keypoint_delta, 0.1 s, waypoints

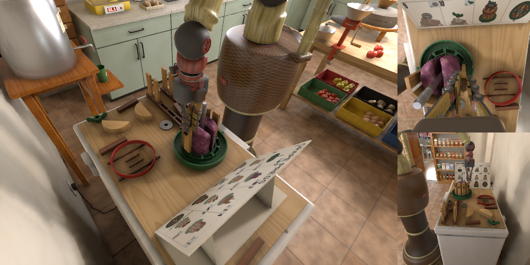R -2 482 477, 0 100 0, -76 0 -65, 11. Base. Camera 674, 4 73 68, 100 -6 0

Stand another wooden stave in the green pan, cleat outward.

R499515499493500495509500509 B501500500
